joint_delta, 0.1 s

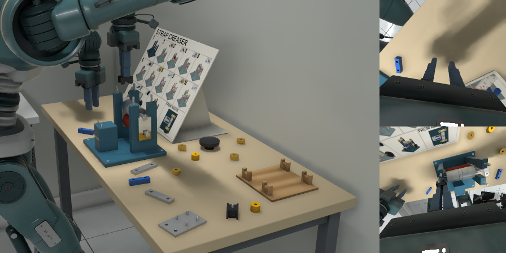R joints 108 20 -101 122 -77 77 99, 306 -20 208, 0 0 -100, 0 -100 0, 4. L joints 82 59 -114 137 -116 73 -148, 275 206 49, -1 0 -100, 77 64 -1, 30. Torso joints 432. Base. Camera -207 -1340 576, 45 82 -35, 88 -48 1

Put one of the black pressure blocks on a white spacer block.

R494498493501490495503496 B500500500
